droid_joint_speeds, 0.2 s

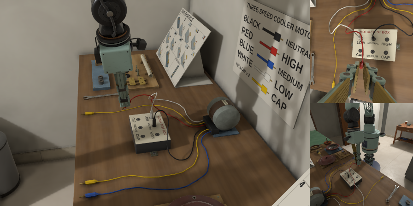R joints -31 34 121 35 16 2, 612 408 162, 10 24 -97, -6 -97 -24, 11. Torso joints 155. Camera 541 -390 651, 18 82 -54, 98 -21 1

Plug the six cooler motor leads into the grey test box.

[-0.02, -0.02, 0.26, -0.32, -0.88, 0.18, 1.00, 0.000]
